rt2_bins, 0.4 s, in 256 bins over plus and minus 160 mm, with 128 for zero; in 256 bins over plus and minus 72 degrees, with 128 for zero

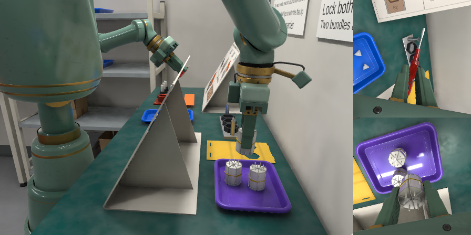R 266 -526 136, -2 4 -100, -70 -72 -2, 36. L 451 -47 194, 51 -51 -69, 20 -71 68, 12. Base. Camera -136 -860 360, 53 78 -33, 82 -57 -1

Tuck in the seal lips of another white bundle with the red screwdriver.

0 118 113 76 125 127 130 255 128 128 128 128 128 128 255 128 128 128
